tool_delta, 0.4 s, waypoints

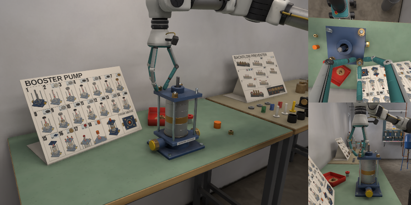R 19 226 886, 0 100 0, -99 0 -10, 26, tips 0 -19 199, 17 10 199, -17 9 199. Camera 458, 0 31 95, 100 -1 0

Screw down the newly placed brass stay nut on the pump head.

R500499500500500380501t500500500i501500500m500501500
